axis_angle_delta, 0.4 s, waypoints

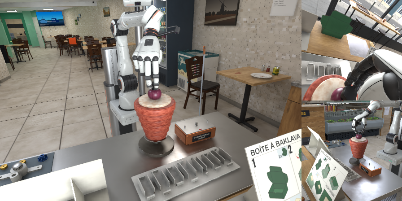R 538 -50 332, 1 0 -100, 79 -62 1, 33, tips 21 37 177, 34 92 178, 9 92 178, -14 61 80, -32 60 72. Camera 1181 -394 571, -82 41 -40, 46 88 -4

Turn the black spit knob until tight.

position: 0.1 0.0 0.2; rotation: 0.00 0.01 -1.00 41.3; gripper: 1.8; thumb: 0.3 1.9 -0.5; index: -0.2 -1.1 -0.3; middle: 0.0 -0.9 -0.3; ring: 0.0 0.1 0.0; little: 0.0 0.0 0.0
